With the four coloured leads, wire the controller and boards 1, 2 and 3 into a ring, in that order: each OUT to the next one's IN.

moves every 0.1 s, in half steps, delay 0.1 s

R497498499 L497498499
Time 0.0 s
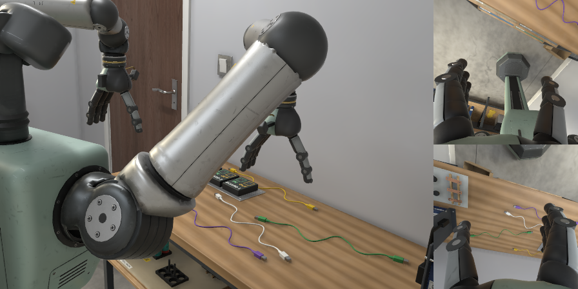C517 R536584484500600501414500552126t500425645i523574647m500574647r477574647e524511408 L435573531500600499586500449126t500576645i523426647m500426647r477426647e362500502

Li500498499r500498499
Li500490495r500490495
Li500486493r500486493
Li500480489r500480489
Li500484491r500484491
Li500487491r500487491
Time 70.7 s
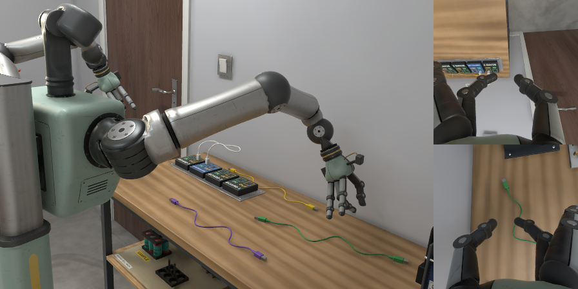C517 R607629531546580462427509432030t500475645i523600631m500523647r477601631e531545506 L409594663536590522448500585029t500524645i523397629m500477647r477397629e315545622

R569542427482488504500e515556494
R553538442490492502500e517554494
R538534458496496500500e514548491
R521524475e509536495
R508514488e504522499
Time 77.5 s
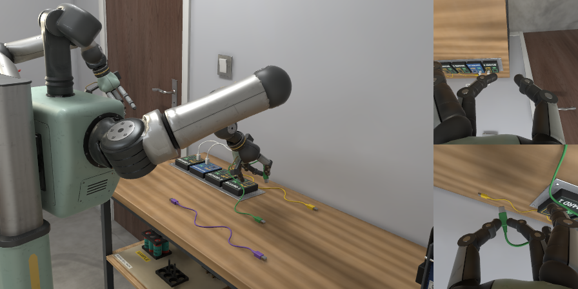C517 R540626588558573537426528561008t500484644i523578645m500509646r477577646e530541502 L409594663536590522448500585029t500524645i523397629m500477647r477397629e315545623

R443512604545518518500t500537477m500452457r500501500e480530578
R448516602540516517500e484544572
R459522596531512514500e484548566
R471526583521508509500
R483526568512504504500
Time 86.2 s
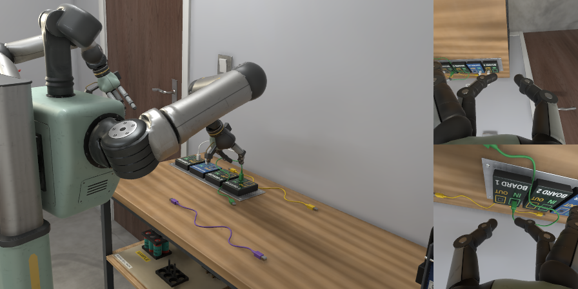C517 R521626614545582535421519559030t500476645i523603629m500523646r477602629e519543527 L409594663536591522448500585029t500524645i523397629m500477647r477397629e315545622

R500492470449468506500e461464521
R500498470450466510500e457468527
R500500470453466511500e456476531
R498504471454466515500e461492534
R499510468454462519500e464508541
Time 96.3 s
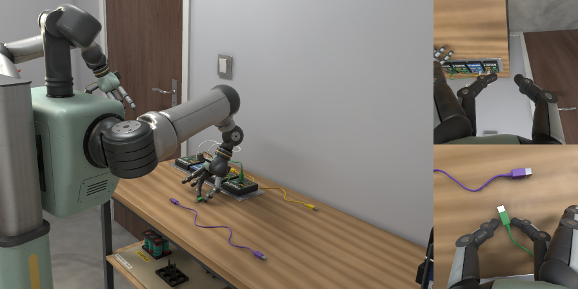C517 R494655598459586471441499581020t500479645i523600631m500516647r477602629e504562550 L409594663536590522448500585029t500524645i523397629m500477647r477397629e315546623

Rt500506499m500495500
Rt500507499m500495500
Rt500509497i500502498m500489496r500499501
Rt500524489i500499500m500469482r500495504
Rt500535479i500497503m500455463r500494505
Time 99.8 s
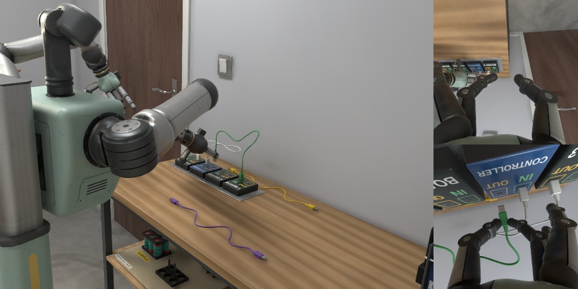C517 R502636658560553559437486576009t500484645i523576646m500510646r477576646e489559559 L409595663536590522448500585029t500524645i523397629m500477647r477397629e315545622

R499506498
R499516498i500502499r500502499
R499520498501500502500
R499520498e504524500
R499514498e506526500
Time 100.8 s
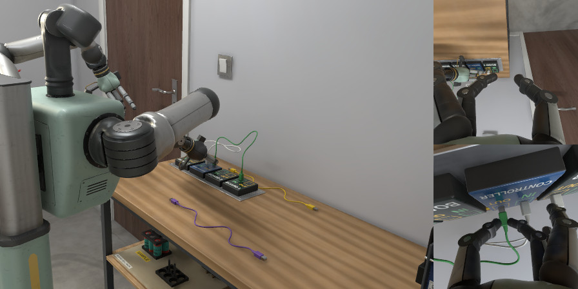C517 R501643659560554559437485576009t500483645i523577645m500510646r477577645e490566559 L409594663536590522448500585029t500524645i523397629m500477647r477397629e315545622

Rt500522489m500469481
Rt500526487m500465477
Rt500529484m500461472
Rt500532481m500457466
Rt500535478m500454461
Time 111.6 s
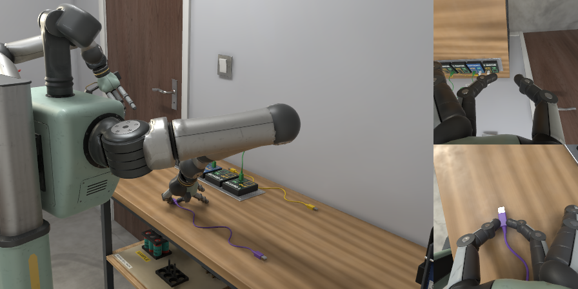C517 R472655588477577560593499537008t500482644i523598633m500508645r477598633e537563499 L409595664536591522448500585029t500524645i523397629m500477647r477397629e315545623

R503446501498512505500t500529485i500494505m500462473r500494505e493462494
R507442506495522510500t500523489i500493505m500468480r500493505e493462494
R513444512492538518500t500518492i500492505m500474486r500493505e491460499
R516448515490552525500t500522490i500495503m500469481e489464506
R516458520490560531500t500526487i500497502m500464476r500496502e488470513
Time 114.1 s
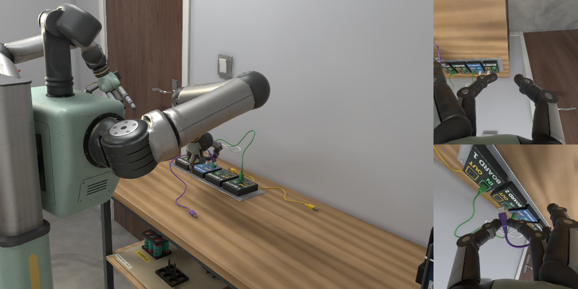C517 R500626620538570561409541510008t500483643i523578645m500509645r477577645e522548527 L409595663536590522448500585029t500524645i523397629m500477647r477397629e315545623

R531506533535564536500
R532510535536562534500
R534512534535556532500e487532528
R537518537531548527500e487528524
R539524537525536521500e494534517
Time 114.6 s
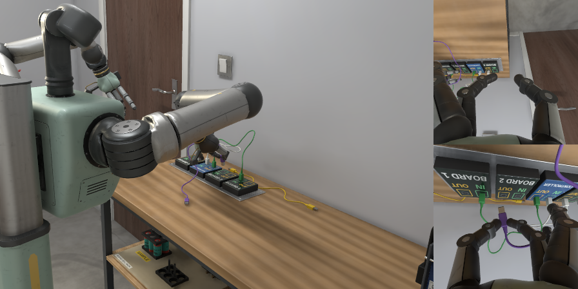C517 R509629630550565557425500566008t500483643i523578645m500509645r477577645e518557535 L409595664536590522448500585029t500524645i523397629m500477647r477397629e315545622

R537528536516522513500
R535528532509512507500
R525520521t500531482i500499501m500456465r500500501
R512512508t500534479m500453459
R504502500502500499500t500533481m500455463
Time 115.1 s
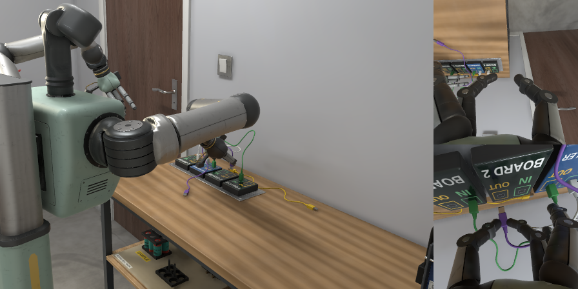C517 R518636638553563556437486576008t500483643i523578645m500509645r477577645e517565539 L409595664536591522448500585029t500524645i523397629m500477647r477397629e315545623

Rt500528485i500497501m500460471r500497501
Rt500522490i500494502m500467479r500495502
Rt500517493i500495502m500474486
Rt500516494i500499501m500475487r500499500
R499498498i500502499r500502499
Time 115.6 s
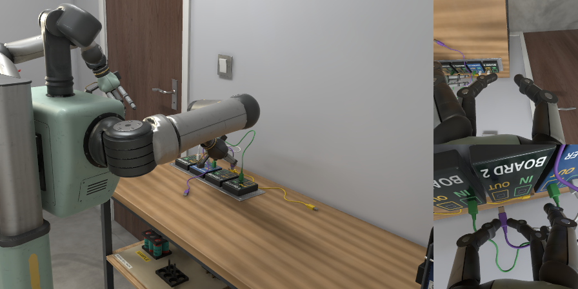C517 R518637638554563556437486576009t500483644i523573647m500509646r477573647e517565539 L409595663536590522448500585029t500524645i523397629m500477647r477397629e315545622

R499500498t500517493i500504499m500475486
R497506499
R496512500498500501500i500503499r500502499
R493516498
R493518498
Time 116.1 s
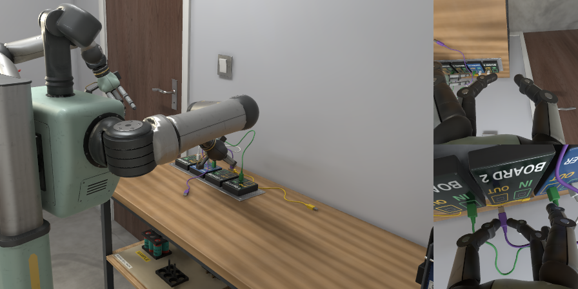C517 R518639639553564556437486576009t500482644i523577646m500509646r477576646e517566539 L409595663536590522448500585029t500524645i523397629m500477647r477397629e315545623

R497516499
R501510497
R501508497
R499508498
R499508498
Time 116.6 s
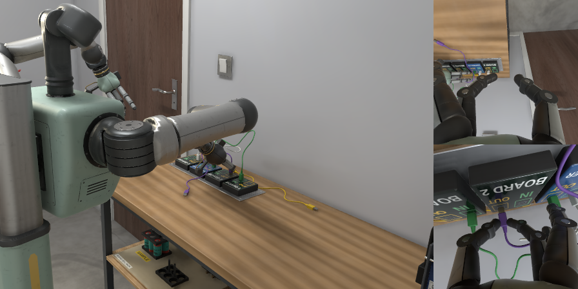C517 R517643639554564556437486576009t500482644i523577645m500509646r477577645e516568540 L409595663536590522448500585029t500524645i523397629m500477647r477397629e315545622

R500508496
Rt500521491m500470482r500501500
Rt500525488m500465477
Rt500528485m500461472
Rt500531482m500457466
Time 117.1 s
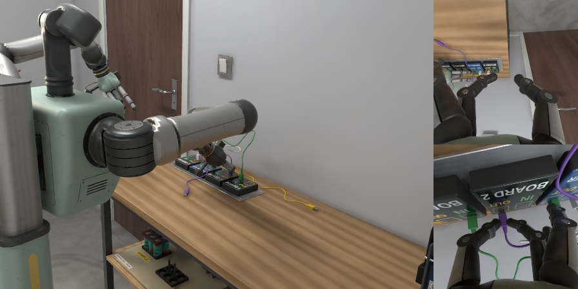C517 R517644639554563556437486576008t500483644i523577645m500509646r477578645e516569540 L409595663536590522448500585029t500524645i523397629m500477647r477397629e315545623

Rt500536478m500453459
R499506498t500535478
R501512497
R501518497e496504506
R501522497498498501500
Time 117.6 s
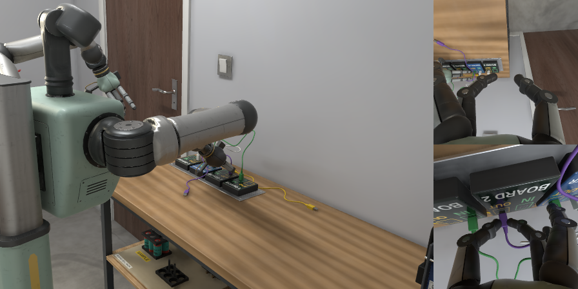C517 R517645639554563556437486576008t500484643i523577645m500509645r477578645e516570540 L408594663536590522448500585029t500524645i523397629m500477647r477397629e315545623

R502520499495496504500
R504516499495496508500
R501516497502502506500
R501518497508508499500
R499520496506506493500
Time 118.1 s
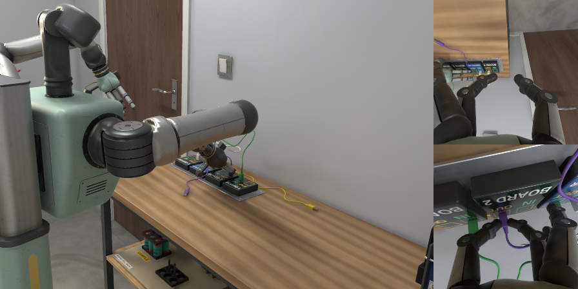C517 R517646639553564556437484576007t500484643i523577645m500509645r477578645e517570540 L408594663536590522448500585029t500524645i523397629m500477647r477397629e315545623

R497520497500500489500
R499520498494494496500
R502520499491492503500
R502518499495496508500
R501516497501502508500
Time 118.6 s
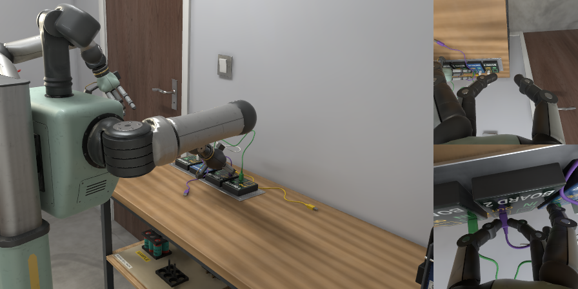C517 R517646639554562557435488575007t500485643i523577645m500510645r477578645e516570541 L408594663536590522448500585029t500524645i523397629m500477647r477397629e315545623

R499506498500504504500
R497498499496502501500
R497496499
R497496497500500500500
hold
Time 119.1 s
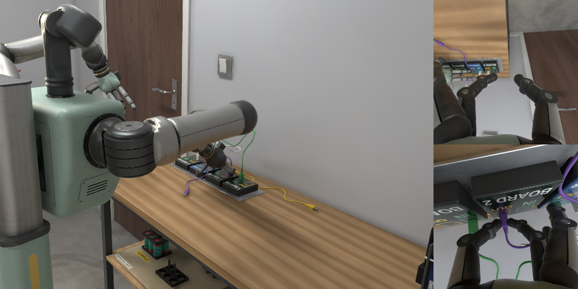C517 R517646639553564555437487576007t500484643i523577645m500509646r477578645e516570541 L409595664536591522448500585029t500524645i523397629m500477647r477397629e315546623

hold
R499498498t500533480
R499500498t500526487i500507497m500462473r500506497
Rt500509497i500514492m500487492r500514492
R501500497t500496501i500523485m500507500r500518490
Rt500495502m500510501r500520486
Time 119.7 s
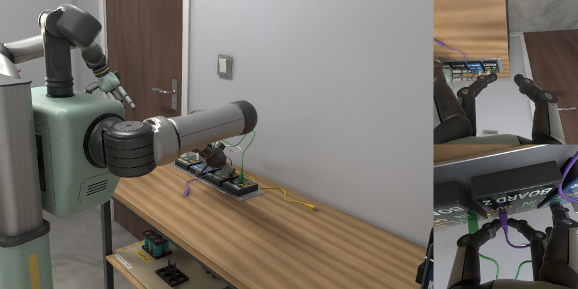C517 R517646639554564556437487576009t500484643i523586641m500510646r477586641e516570540 L409594663536590522448500585029t500524645i523397629m500477647r477397629e315546622

R500500496t500494502m500511501r500513490
R502498495t500495502i500506495m500508501r500509493
Rt500498501m500503501r500508493 L500498496
R496492495m500499500r500508493 L507500491496498500500
R491488493r500507494 L518506485492494501500
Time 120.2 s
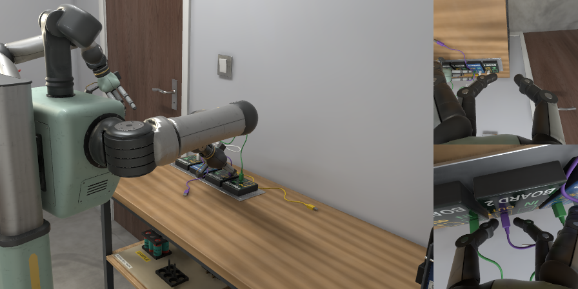C517 R518646638554564555437487576026t500478645i523602629m500521647r477600632e517570540 L409595663536591522448500585029t500524645i523397629m500477647r477397629e315546622

R486482484r500506494 L534514477481486501500
R485474476t500499499m500501500e502482495 L554522467469478503500
R486456469500498500500t500497499m500503500r500498502e508470486 L573530456455470506500
R488438462498498501500r500501500e510462481 L589538446446462509500
R500424453494496500500t500498500r500501499e515450471 L596544441444458515500
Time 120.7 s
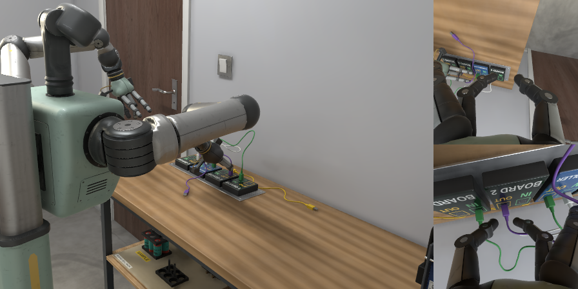C517 R514638633553564556436487576027t500477645i523602629m500521647r477603629e518566539 L423601655531595502432521570029t500524645i523397629m500477647r477397629e328539627

R513416448492494501500r500499500e519428454 L596546441444458516500
R525422440488490502500r500499501e527424435 L594548442449460519500
R531428429484486504500e529424417 L592552443451462522500
R540434417482482504500e535440399 L592552443455464527500e632522506
R544436407481480505500e539460385 L592556444457466529500e638530498
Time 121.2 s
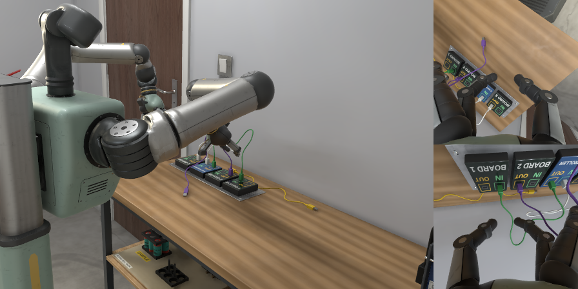C517 R519618617546570554429493570030t500475645i523602629m500523647r477602629e524548523 L449615638519591464408529525029t500524645i523397629m500477647r477397629e361540634

R547446404481480505500e538482384 L589556448462470529500
R546452404482480504500e530494386 L584562450464472530500
R544456407483480506500e524502391 L576566453473478525500
R544460407483480506500e517508396 L564568459479484518500
R544464405483480506500e506502400 L545558471487490511500
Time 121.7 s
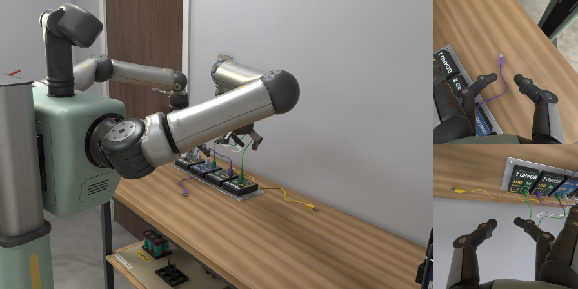C517 R531605591532581549417499556030t500475645i523602629m500523647r477602629e533542491 L472632624508579439400505495029t500524645i523397629m500477647r477397629e397552631

R544466405483480506500e492488403 L529546481
R544466405485480506500e488490409 L511528490500498500500
R545468402485480506500e486496416 L502516495
R541474408487482505500e487504430
R537478422491486503500e491512448
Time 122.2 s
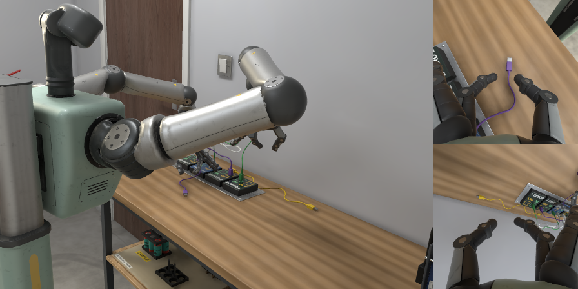C517 R543597565518588543408500538030t500475645i523602629m500523647r477602629e531541464 L478641620507577436400501491029t500524645i523397629m500477647r477397629e408561627

R529484440492490503500
R518488457
R509492473 L496500500
R505494485498500501500
R502496493
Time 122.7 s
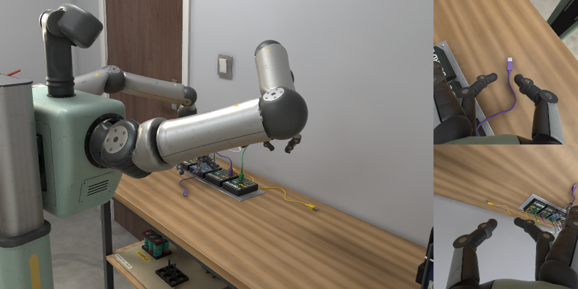C517 R549594552514590541405500532030t500475645i523602629m500523647r477602629e530545453 L478642620507577436400501491029t500524645i523397629m500477647r477397629e408562627

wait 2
R496498500
hold
R496498500 L496498500
R494498500 L494500500
hold
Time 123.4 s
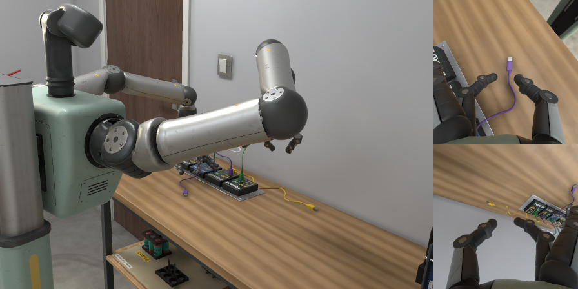C517 R549593551513591540405500532030t500475645i523602629m500523647r477602629e530545453 L478641620507577436400501491029t500524645i523397629m500477647r477397629e408562627

hold
R496498501
hold
L496500495500498500500
L495504487500490500500
L491510476500480500500
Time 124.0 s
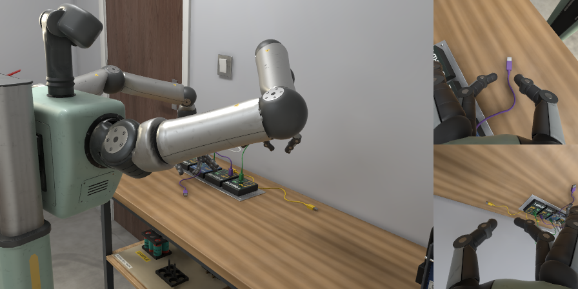C517 R549594552513591540405499532030t500475645i523602629m500523647r477602629e530545453 L478642620507577436400501491029t500524645i523397629m500477647r477397629e407562628

L489516464502468499500
L490518461501462497500
L491522471499470498500
L496528482499482498500
L499532492
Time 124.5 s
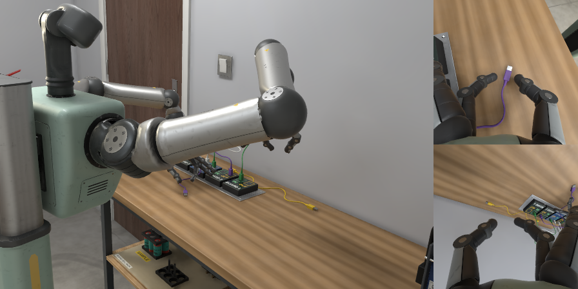C517 R548593552513591540405500532030t500475645i523602629m500523647r477602629e530545453 L476647612523577440406501466029t500524645i523397629m500477647r477397629e386575638

L499532498
L498530501
L496524500
L496514500
L497508499
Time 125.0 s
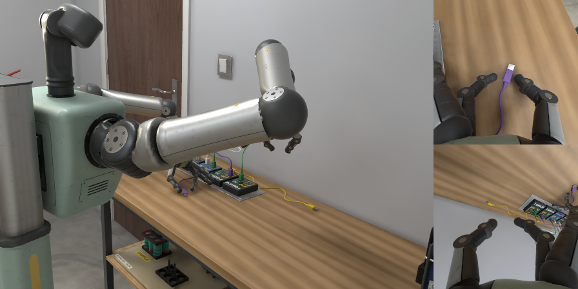C517 R549594552513591540405499532030t500475645i523602629m500523647r477602629e530545453 L476655611525577441407501463029t500524645i523397629m500477647r477397629e385580638

hold
hold
Lm500501500
L497506499t500496500m500504500
Lt500495500m500505500
Lm500505500
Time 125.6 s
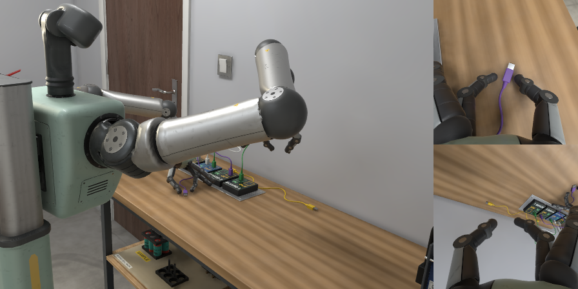C517 R548593552513591540405500532030t500475645i523602629m500523647r477602629e530545453 L476656611525577441407501463028t500524645i523397629m500478647r477397629e386580638

Lt500495500m500505500
Lt500495500m500505500
Lt500494500m500505500
Lm500505500
Lt500494500m500505500
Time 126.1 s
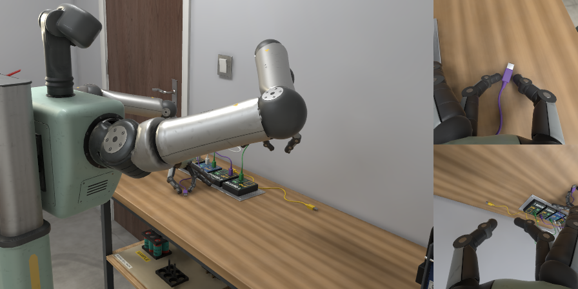C517 R548593552513591540405500532030t500475645i523602629m500523647r477602629e530545453 L476656611524577441407501463019t500522645i523397629m500485647r477397629e386580638

Lt500493499m500505500
Lm500505500
Lt500491497i500501501m500510496r500501501
L500502500t500477489i500505504m500531481r500506505
L500494500t500465479i500506505m500545463
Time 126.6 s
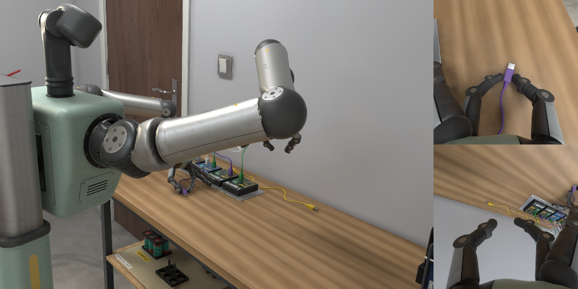C517 R548593552513591540405500532030t500475645i523602629m500523647r477602629e530545453 L476656611524577441407501463012t500520646i523397629m500490647r477397629e386580638

L498478501t500462475i500506505m500547457r500506505
L496460501501500497500t500467481i500506505m500543466r500506505
L495442508506504493500t500473486i500506505m500537474r500506505
L492430520512506487500t500479491i500507505m500531482r500507505
L491430533522510479500t500483493i500507504m500526486r500507504e464450507
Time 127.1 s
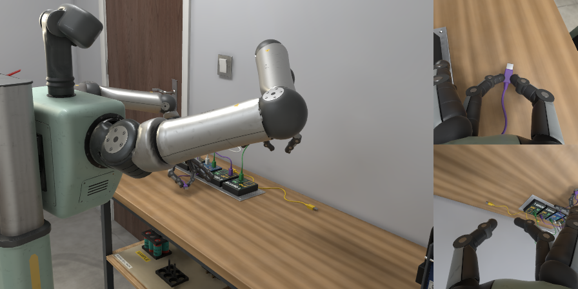C517 R549593552513591540405500532030t500475645i523602629m500523647r477602629e530545453 L476648612526577442407504464008t500517644i523405636m500491646r477405636e384577639

L488436543531514474500i500507504r500507504
L488444554540520470500i500507504r500507504
L487454562547524466500i500507504r500507504
L488464566550524467500i500507504r500507504
L488472566551524470500t500480491i500506503m500528483
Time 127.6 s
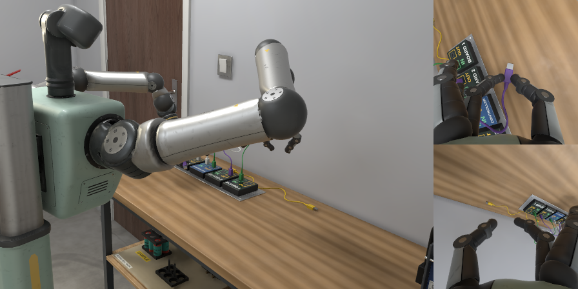C517 R549593552513591540405499532030t500475645i523602629m500523647r477602629e530545453 L474633626539584463408536485008t500518645i523416642m500491646r477416642e370565641

R497498499 L490478566553522476500t500482492m500526485r500504502
L491484563552522479500e465482498
L491488567555524482500i500502501
L491490574558522485500
L494496577560522489500t500480491i500501500m500528483
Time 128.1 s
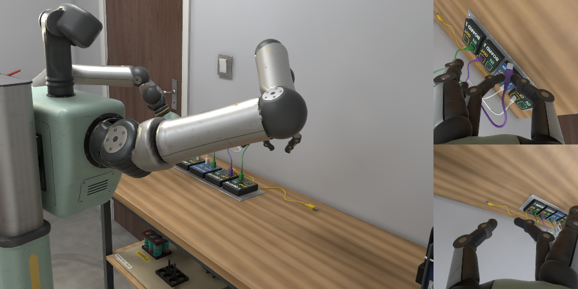C517 R548593552513591540405500532030t500475645i523602629m500523647r477602629e530545453 L472627645554584495420553529008t500518644i523421645m500491646r477421645e358560641

L496502581562522490500t500482492m500526485r500501500
L499508579560520495500t500480491m500528483e489504500
L502516580557516498500t500476489m500533479e498508501
L510522584549512499500t500473486m500538473e510514503
L513532582539510501500t500469483m500542468
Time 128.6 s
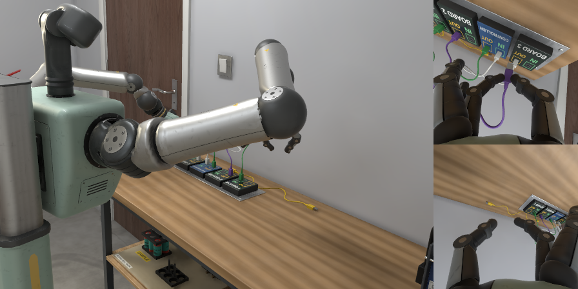C517 R548593552513591540405500532030t500475645i523602629m500523647r477602629e530545453 L472629668562573529433530568008t500517644i523423645m500491646r477422645e354561640

L514532567526506501500t500466480m500545463
L515530546513504500500t500464477m500548457
L512520527
L507514512t500469482i500501501m500544465r500502501
L503504503t500474487i500505502m500538473r500506502
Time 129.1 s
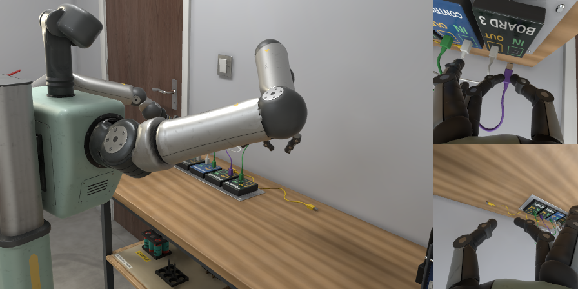C517 R548593552513591540405500532030t500475645i523602629m500523647r477602629e530545453 L476637685563567539437515576007t500516644i523422645m500491646r477422645e358566641

Lt500480491i500507503m500532480
L497498499t500483493i500504501m500527485r500503501
Li500499500r500499500
L497500499i500496499r500497499
L496508500
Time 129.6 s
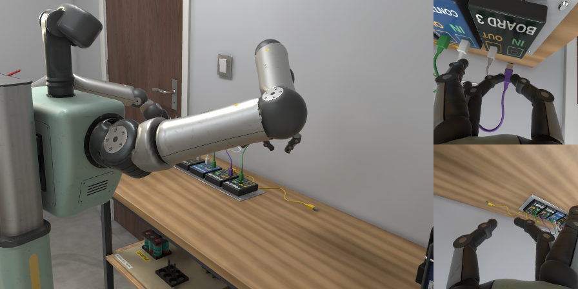C517 R548593552513591540405500532030t500475645i523602629m500523647r477602629e530545453 L477638686563567539437515576008t500517645i523428647m500491646r477427647e359567641

L496516501503500501500i500498499m500526485r500497499
L495520504
L495520504
L494516502
L498512501
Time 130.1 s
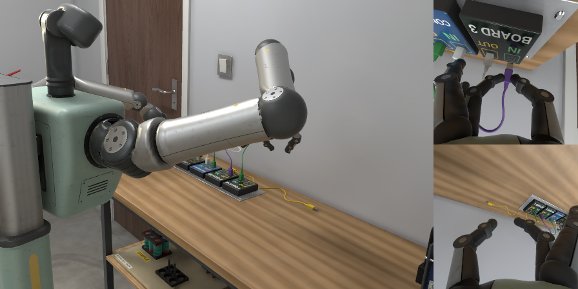C517 R548593552513591540405500532030t500475645i523602629m500523647r477602629e530545453 L476642686563567540437514576008t500517645i523424646m500491646r477423645e359569642

L500510500
L499508498
L497508499
L497508499
Lt500480491i500499499m500529482
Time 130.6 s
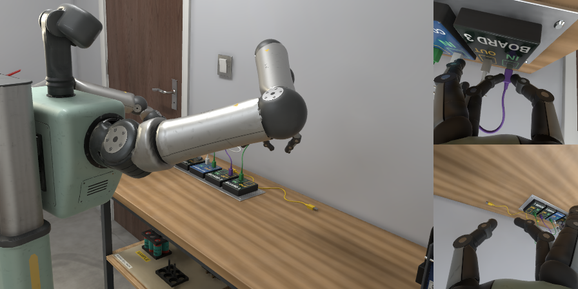C517 R548593552513591540405500532030t500475645i523602629m500523647r477602629e530545453 L477645686563566540437514576008t500517645i523423646m500491646r477423645e360571642

Lt500477489m500534478
Lt500473486m500538473
Lt500470484m500542468
Lt500465479m500547460
L497510499t500464478m500548457
L498516501
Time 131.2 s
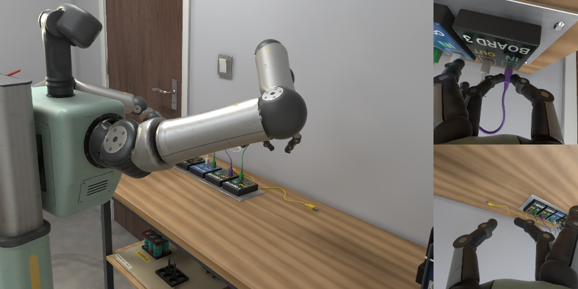C517 R548593552513591540405500532030t500475645i523602629m500523647r477602629e530545453 L477645686563566540437514576008t500517644i523423645m500491646r477423645e360571642

L498522501
L497522499
L498524501496498506500e522500501
L499522503492498507500
L497516503494502500500
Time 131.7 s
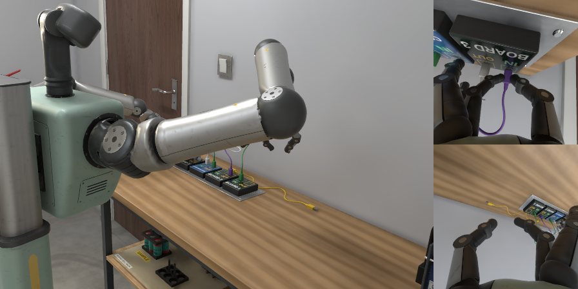C517 R548593551513591540405500532030t500475645i523602629m500523647r477602629e530545453 L476648686563567540437514576007t500516644i523423645m500491645r477423645e361572642

L495518504499508492500
L496520501505506492500
L497522499510498498500
L499522498505492507500
L500522500497492510500
